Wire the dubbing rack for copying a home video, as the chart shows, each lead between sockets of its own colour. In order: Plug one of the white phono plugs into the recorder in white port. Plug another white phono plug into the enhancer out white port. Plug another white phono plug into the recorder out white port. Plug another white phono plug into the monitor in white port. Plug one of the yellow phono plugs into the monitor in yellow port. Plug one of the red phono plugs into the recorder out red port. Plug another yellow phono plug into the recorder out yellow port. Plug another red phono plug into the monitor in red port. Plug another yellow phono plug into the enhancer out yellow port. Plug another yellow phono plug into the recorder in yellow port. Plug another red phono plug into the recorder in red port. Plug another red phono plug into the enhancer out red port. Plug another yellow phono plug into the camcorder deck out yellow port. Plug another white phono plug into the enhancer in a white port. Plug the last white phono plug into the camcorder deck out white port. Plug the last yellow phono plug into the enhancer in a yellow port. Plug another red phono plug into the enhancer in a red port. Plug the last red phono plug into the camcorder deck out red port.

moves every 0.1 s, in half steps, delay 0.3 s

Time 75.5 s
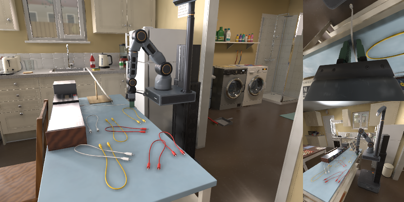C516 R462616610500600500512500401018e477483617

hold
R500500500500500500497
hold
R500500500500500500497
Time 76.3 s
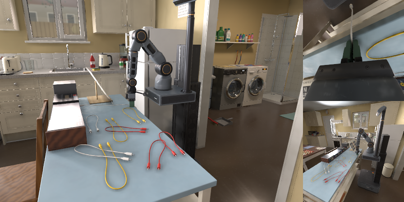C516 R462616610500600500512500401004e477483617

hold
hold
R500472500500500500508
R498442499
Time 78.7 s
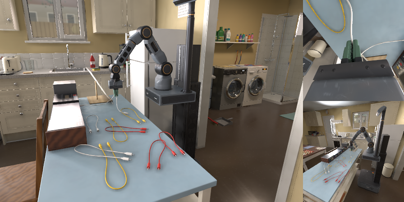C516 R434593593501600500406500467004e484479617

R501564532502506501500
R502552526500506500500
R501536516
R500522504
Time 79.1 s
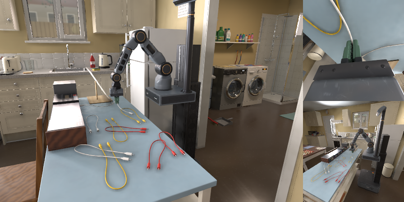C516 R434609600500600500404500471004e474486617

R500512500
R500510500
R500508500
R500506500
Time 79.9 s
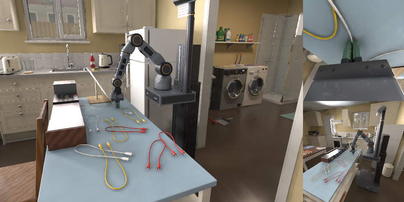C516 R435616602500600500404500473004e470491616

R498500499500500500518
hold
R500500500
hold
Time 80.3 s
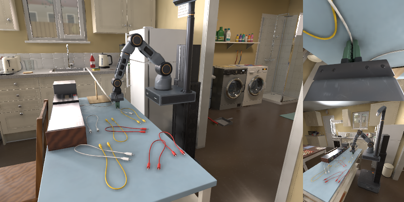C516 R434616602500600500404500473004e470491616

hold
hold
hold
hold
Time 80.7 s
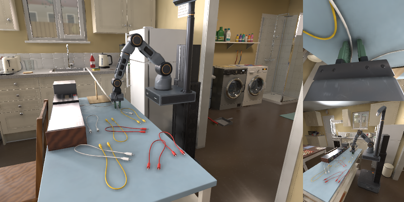C516 R434616602500600500404500473022e470491616

R500472500
R501444498500496500500
R505432496500484500500
R510434489500466500500
R515448481500442500500
R519464476500422500500
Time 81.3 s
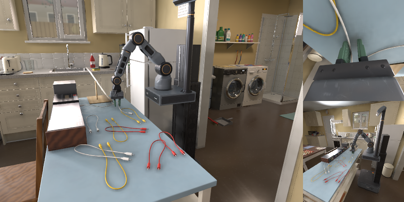C516 R435608602500600500405500470022e476484618

R521480473500412500500
R523492474501412498500
R523498474501414498500
R521500473500412500500
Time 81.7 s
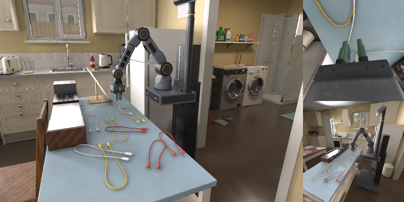C516 R438598598500600500429499430022e483479618

R521502473500412500500
R521504473500412500500
R520504474500414500500
R523504474500412500500
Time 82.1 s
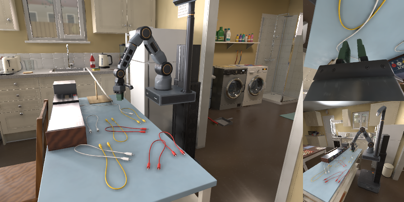C516 R443598592500600500488500401022e486478615

R523504474500412500500
R521504473500414500500
R521504473501414498500
R521504473501412498500
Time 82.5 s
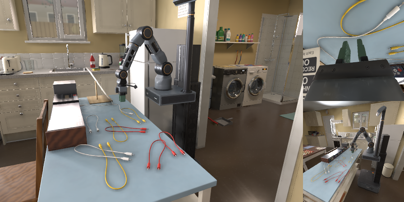C516 R448599586500600500551500414022e487478612

R520502474500412500500
R521502473500412500500
R521504473500414500500
R521504473500412500500
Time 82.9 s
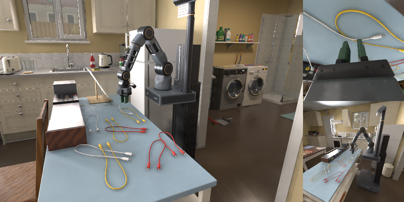C516 R452600580500600500593500464022e489479608

R523502474500412500500
R523502474500414500500
R520504474501414498500
R519502476501418498500
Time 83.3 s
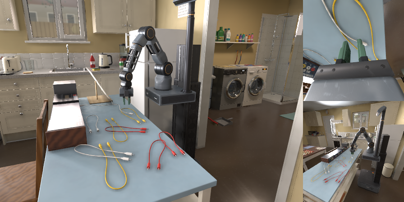C516 R458600574499600500593500536022e491479605

R517502482498436499500
R512502486498458499500
R506502492500476500500
R502500496500490500500
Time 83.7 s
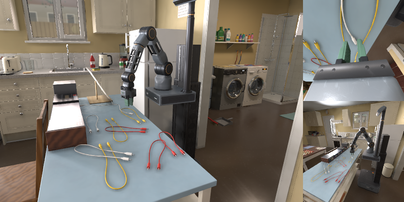C516 R462601569500600501561500579022e493480602

hold
R499500502500500500500
R500500500
hold
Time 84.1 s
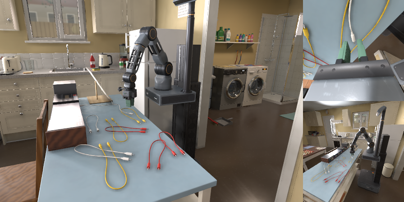C516 R463601567500600500548500588022e493480602

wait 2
R496526500
R491550500
R491556500
R496548500
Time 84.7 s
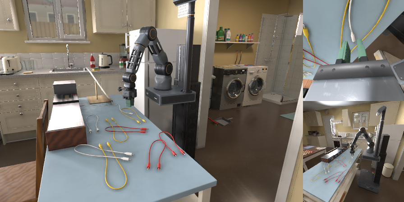C516 R463601567500600500548500588022e492481601

R500534500
R498522499
R500514500
R500510500
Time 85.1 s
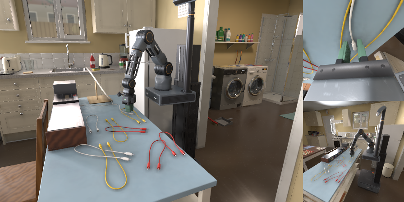C516 R462613567500600500548499588022e487488595

R500508500
R500508500
hold
hold
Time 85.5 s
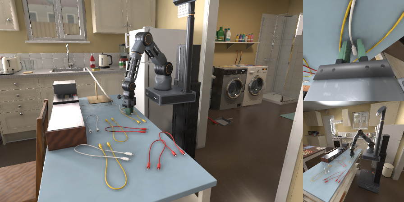C516 R461616567500600500548500588022e485489594

hold
R500502500500500500478
hold
hold
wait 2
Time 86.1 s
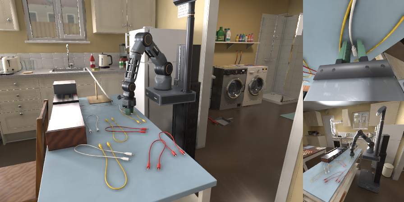C516 R461616567500600500548500588022e485490594

hold
hold
hold
R500476500
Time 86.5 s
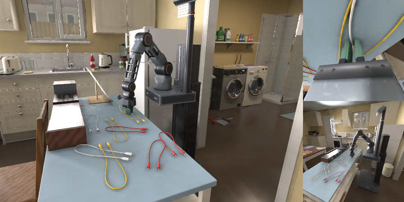C516 R462616567500600500548500588010e485490594

R500448500
R499432502
R494432503500506500500
R474454511500534500500
R451478520500562500500
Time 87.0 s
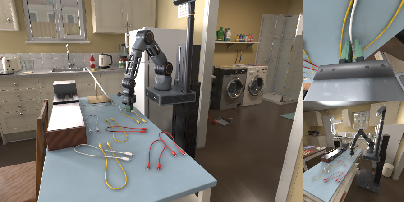C516 R461605567500600500548500588010e490484599

R437494525500576500500
R434498526500578500500
R434498526500580500500
R434498526502580501500
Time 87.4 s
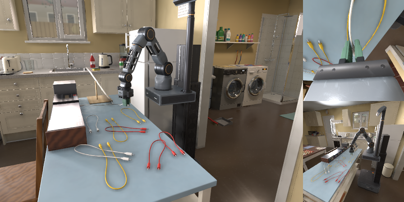C516 R452601571500600500578500563010e488481604

R434498526502582501500
R434500526500582500500
R436498527500580500500
R436498527502580501500
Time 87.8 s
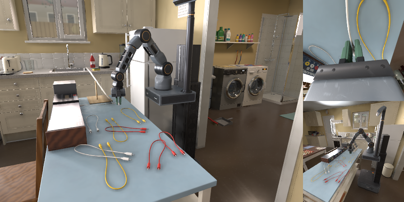C516 R438600577500600501600500507010e481484607

R435498525502580501500
R435500525500580500500
R437500525500578500500
R441498526500574500500
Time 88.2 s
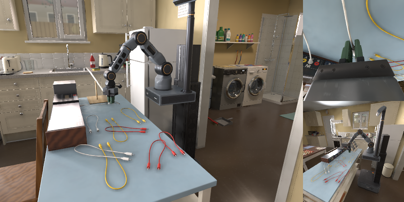C516 R424600582501600501585500448010e474489610

R453498520499558502500
R467498514501540503500
R483498507502522501500
hold
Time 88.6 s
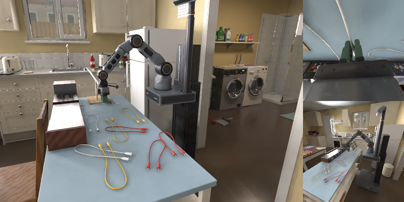C516 R411600587501600500548499412010e468493612

hold
hold
B504500500
B517500500
B532500500
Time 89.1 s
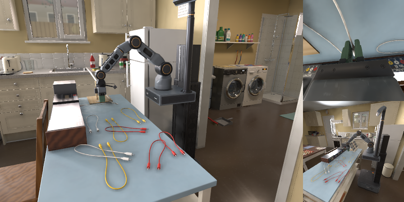C516 R409600588501600501539500408010e468494613

R495504497 B543500500
B543500500
B536500500
B520500500
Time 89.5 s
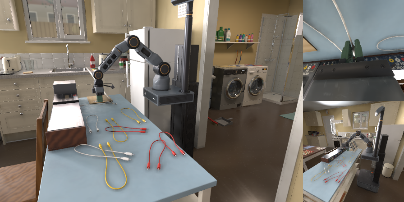C516 R398600583501600501539500408010e456494608

hold
hold
hold
hold
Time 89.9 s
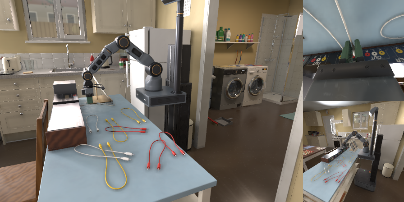C516 R388600580501600501539500408010e447494604

hold
R498500499
R488500496
R480500492
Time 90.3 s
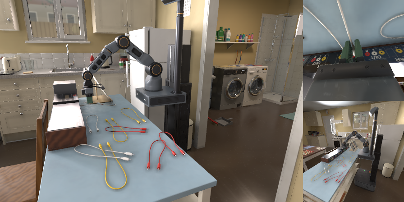C516 R389600580501600501539500408010e447494605

R483500493
R493500496
hold
R498500499
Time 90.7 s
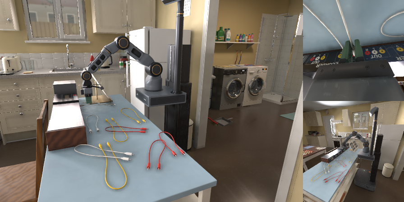C516 R386600579501600501539500408010e446496604

hold
hold
hold
R508500480
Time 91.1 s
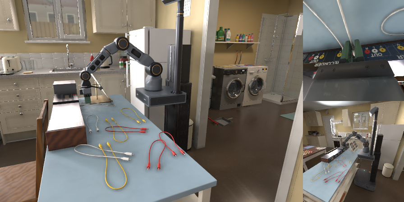C516 R386600578501600501539500408010e446497604

R516500457
R522502441
R524506438
R517518450
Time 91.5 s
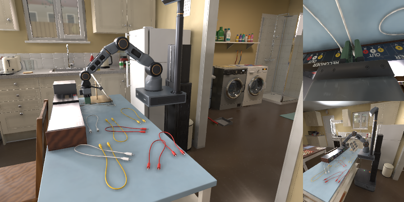C516 R387600574501600501539500408010e447497602

R508530468
R501532485
R498524495497500501500
R500512500
